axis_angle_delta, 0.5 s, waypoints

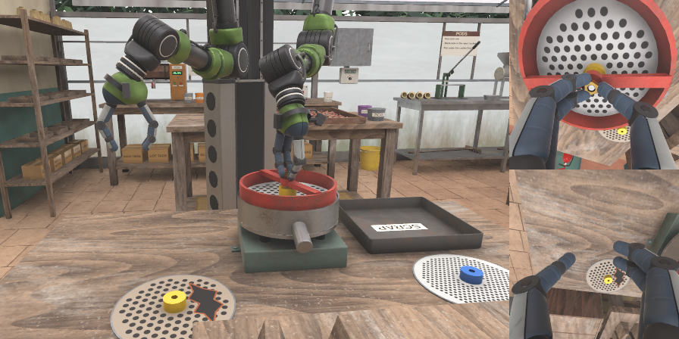R 196 -513 1032, 0 0 -100, 27 96 0, 50, tips 0 -34 146, 12 33 147, -12 33 147. L 407 -230 969, -8 2 -100, 97 -24 -9, 7, tips 0 12 145, 12 -12 146, -12 -11 146. Base. Camera 1016 -774 1189, -78 57 -26, 59 81 0

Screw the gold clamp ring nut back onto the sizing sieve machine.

right position: -0.1 0.0 0.1; rotation: 0.36 -0.58 0.73 0.1; gripper: 5.0; thumb: 0.0 0.0 0.0; index: 0.0 0.0 0.0; middle: 0.0 0.0 0.0
left position: -0.1 -0.2 0.0; rotation: -0.03 -0.02 -1.00 30.4; gripper: 0.0; thumb: 0.0 -1.0 -0.4; index: 0.0 0.6 -0.2; middle: 0.0 0.6 -0.2
base: -0.1 0.0 0.0
